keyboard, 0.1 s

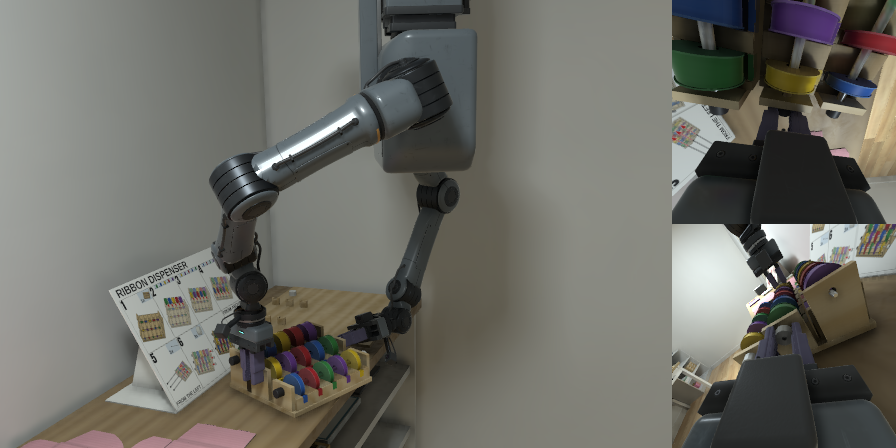R -2 610 1559, -70 0 -71, -66 37 65, 23. L -196 608 1363, 0 100 0, 71 1 -70, 19. Base. Camera 677, -1 20 98, 100 3 0

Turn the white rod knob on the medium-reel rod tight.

R> k1 l1 x9 L> x19
